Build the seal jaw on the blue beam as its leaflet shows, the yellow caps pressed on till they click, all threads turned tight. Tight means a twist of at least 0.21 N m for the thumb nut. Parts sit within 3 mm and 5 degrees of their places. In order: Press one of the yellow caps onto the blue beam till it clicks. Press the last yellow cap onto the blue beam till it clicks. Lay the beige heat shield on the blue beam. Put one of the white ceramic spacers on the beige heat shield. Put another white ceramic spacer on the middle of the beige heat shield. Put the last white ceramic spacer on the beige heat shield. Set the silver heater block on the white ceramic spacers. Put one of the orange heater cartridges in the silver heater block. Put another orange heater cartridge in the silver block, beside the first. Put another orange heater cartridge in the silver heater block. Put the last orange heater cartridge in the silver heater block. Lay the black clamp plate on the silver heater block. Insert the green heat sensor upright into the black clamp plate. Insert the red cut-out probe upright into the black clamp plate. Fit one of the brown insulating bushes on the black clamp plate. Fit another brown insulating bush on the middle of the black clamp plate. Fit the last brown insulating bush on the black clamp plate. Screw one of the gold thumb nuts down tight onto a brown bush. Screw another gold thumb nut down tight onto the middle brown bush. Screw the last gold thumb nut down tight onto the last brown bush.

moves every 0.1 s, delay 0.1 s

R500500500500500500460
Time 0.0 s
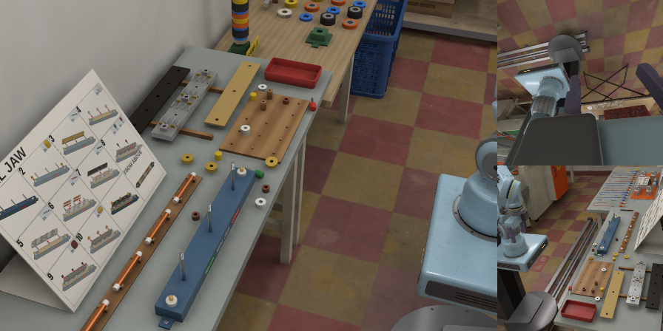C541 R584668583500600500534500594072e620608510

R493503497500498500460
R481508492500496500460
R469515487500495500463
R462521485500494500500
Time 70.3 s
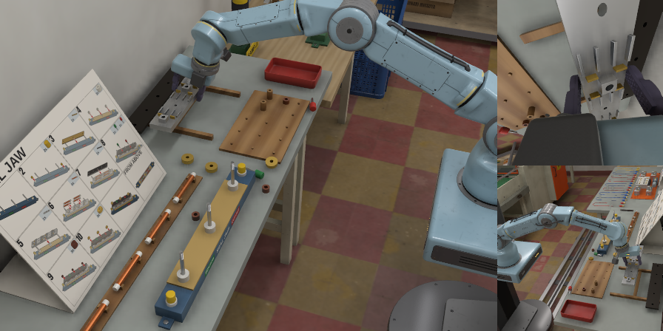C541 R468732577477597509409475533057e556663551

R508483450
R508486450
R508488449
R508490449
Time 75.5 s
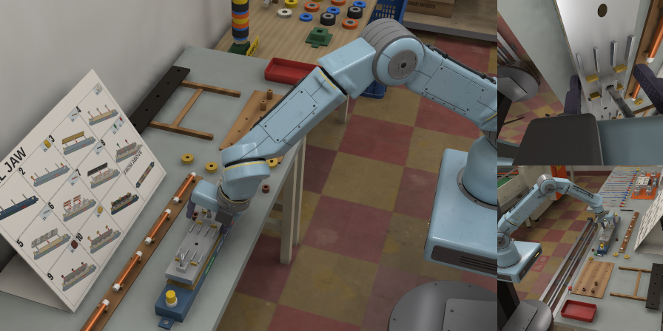C541 R485741474476597509409474533069e562648493

hold
R501500500
R503498499
R504492499
R503484499
R501471500
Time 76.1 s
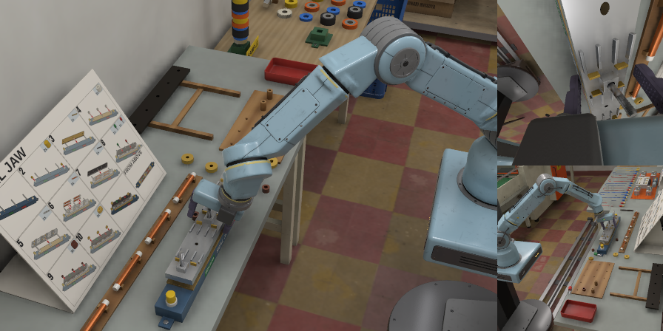C541 R486741474476597509409474533069e563646493

R500460500
R500452500
R499451502499500499500
R496460511499501498500
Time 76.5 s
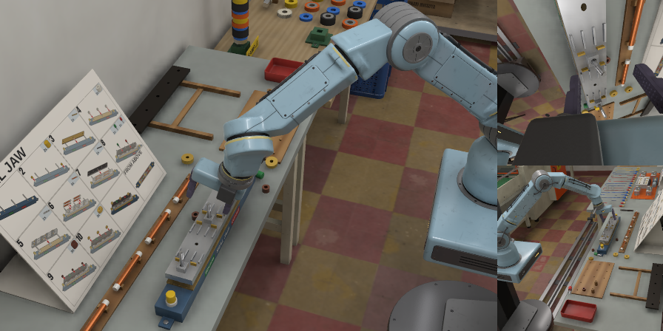C541 R486724474476597509409474533069e568640495

R491473521499501496460
R485492532498500494460
R481507541497501493460
R480516546497501493460
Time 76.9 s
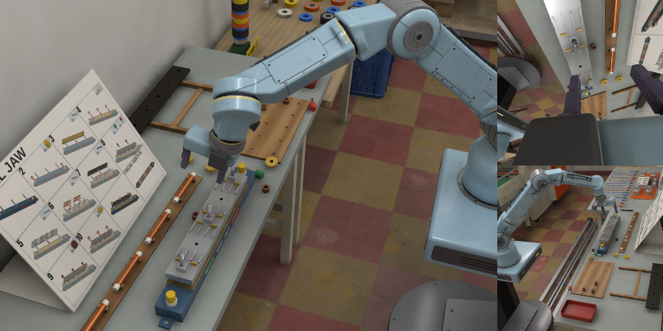C541 R482712482481598508408480534060e567639501

R481519544498501493500
R481521544498501494500
R482522542498501494500
R484521538498501494500
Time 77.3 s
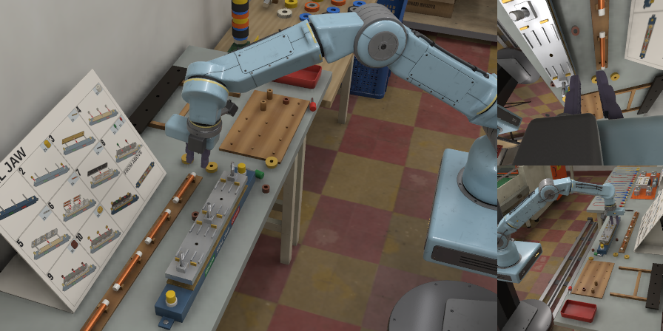C541 R475718499491599505407490536022e557650511

R486521532498501495500
R490519524498500496500
R494514515499500497500
R497507506
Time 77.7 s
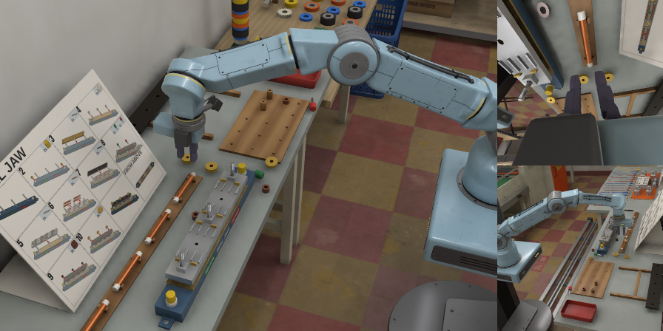C541 R468728515500600501407499537020e549665518

R499502502500500500500
hold
hold
hold
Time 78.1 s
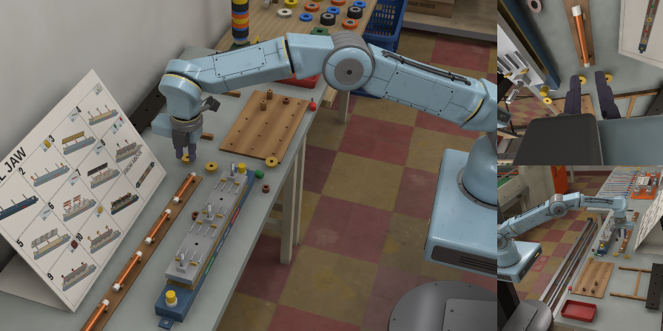C541 R467730517501600501407501537020e547668519

hold
B500503500
B500510500
B500519500
B500528500
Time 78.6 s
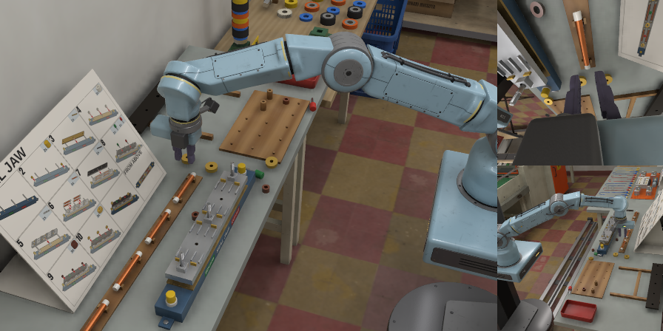C541 R466730515501600501407500537020e547668517

B500536500
B500544500
B500551500
B500555500
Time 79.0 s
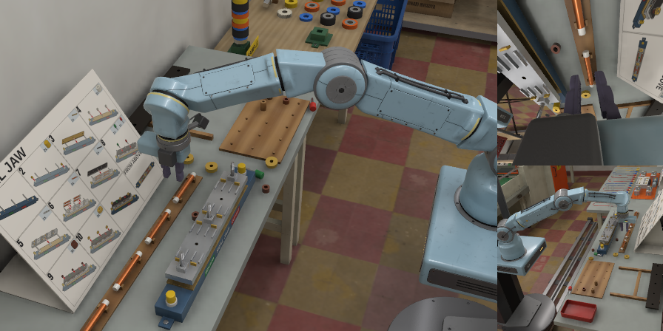C541 R460730499501600501407500537020e542668503

B500560500
B500564500
B500566500
B500567500
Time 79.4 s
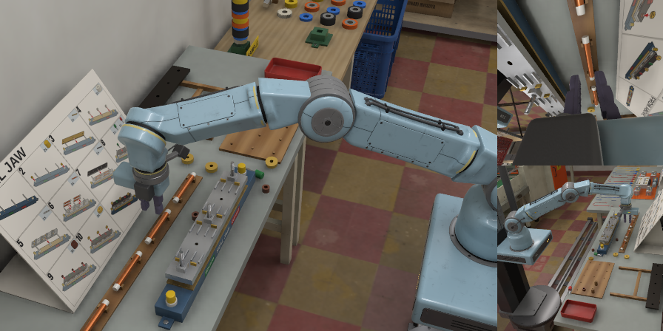C541 R451730473501600501407500537020e533668479

B501565500
B501564500
B500560500
B500556500
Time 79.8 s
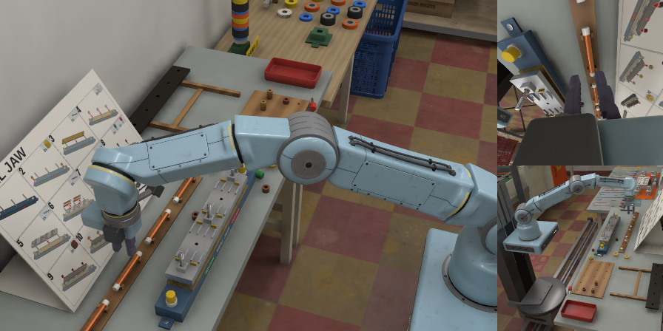C541 R441730446501600501407501537020e523668452

B500550500
B500543500
R500500500 B500536500
B500528500
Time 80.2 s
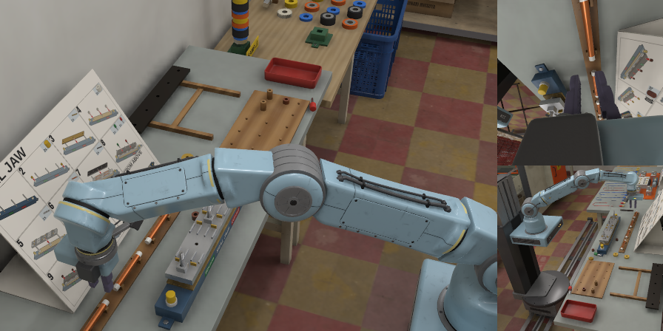C541 R434730426501600501407500537020e515668430

B500520500
B500510500
hold
hold
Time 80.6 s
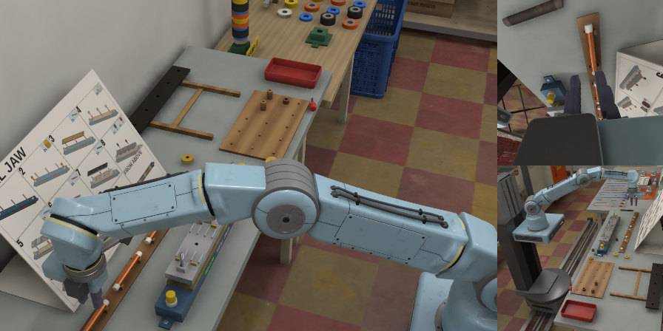C541 R432730419501600501407500537020e512668422

hold
hold
hold
R498507501
R496515503
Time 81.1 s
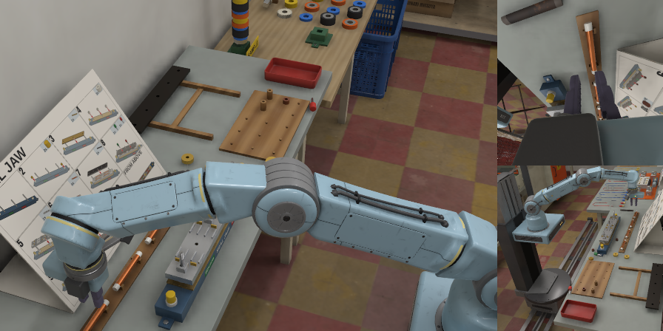C541 R432730420501600501407500537020e512668422

R494521504
R495521503
R496518502
R497513502
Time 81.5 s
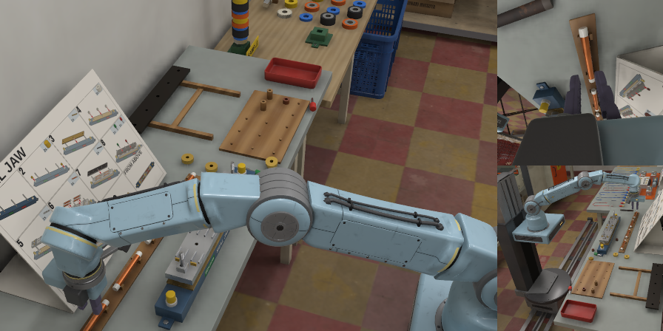C541 R430738421501600501407501537020e510674422

R499507501
hold
R500500500
hold
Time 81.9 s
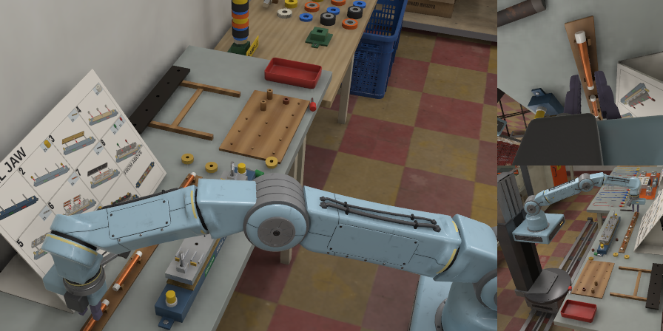C541 R429742421501600501407500537020e509676423

hold
R500503500
R500508500
R500512500
R500512500499500500500
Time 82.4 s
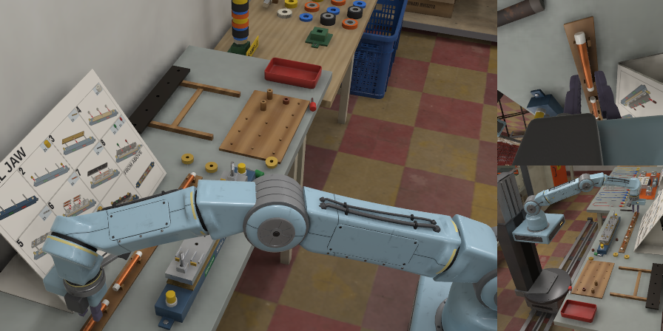C541 R429743422501600501407500537020e509677423

R499511501
R498508501
R498505501
R498503501
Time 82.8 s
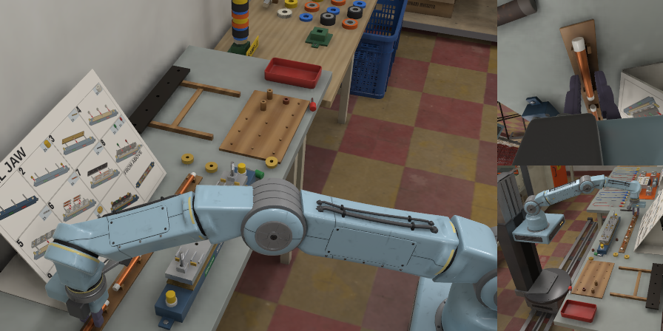C541 R429748422501600500407501537020e508680423

hold
hold
hold
R500499500500500500486
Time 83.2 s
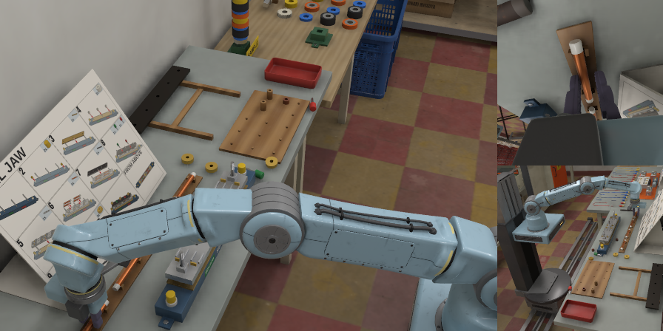C541 R428749422501600500407501537020e508681423

hold
R500500500
hold
hold
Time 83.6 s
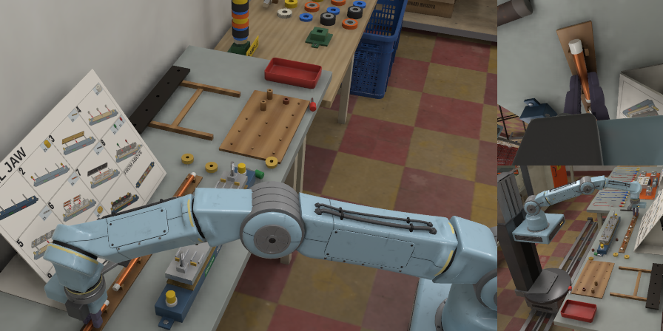C541 R428749422501600500407501537011e508681423

hold
R502496501
R505487502
R510476507
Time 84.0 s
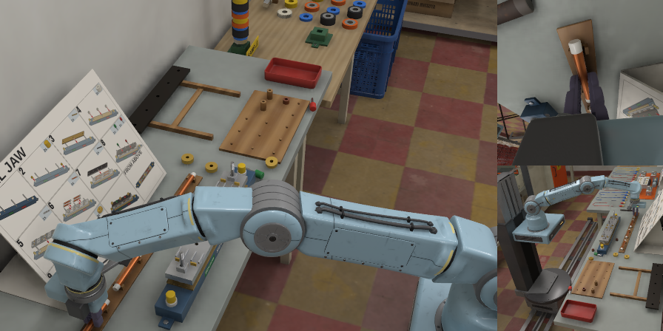C541 R429747422501600500407501537011e508680423

R517467512
R524463517
R528462519
R530464520500499500500
